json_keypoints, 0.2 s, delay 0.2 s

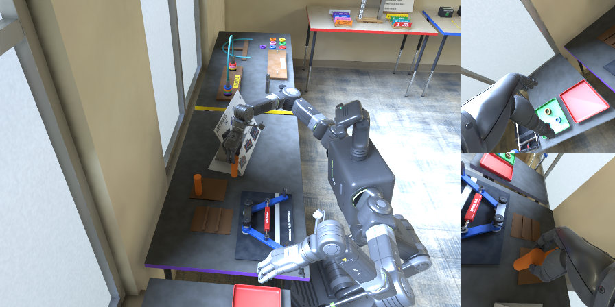R 507 -258 206, 1 -1 -100, 60 80 0, 25, tips 14 24 124, 24 65 125, 6 64 125, -10 43 56, -22 42 51. L 451 460 372, 0 0 -100, -98 21 0, 96, tips 15 12 123, 21 -106 124, 4 -106 125, -13 -107 122, -28 -104 102. Base. Camera 664 1043 1313, -8 -77 -63, -99 10 0
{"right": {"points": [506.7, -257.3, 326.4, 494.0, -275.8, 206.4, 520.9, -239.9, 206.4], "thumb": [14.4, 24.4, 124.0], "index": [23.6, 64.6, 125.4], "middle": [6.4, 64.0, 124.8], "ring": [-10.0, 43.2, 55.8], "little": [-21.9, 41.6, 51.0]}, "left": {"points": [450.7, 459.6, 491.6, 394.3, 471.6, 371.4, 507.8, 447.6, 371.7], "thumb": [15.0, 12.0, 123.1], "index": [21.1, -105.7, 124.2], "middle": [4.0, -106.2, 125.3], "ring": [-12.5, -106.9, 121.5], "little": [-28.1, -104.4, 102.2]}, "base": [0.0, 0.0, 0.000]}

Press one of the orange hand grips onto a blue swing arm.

{"right": {"points": [417.2, -218.5, 340.6, 415.4, -233.9, 220.7, 418.9, -204.2, 220.6], "thumb": [18.0, 58.5, 111.0], "index": [20.8, 45.5, 118.3], "middle": [5.6, 47.9, 117.7], "ring": [-10.1, 43.5, 55.7], "little": [-21.2, 40.7, 51.7]}, "left": {"points": [450.7, 459.6, 491.8, 394.4, 471.5, 371.6, 507.9, 447.4, 372.0]}, "base": [0.0, -0.1, 0.000]}
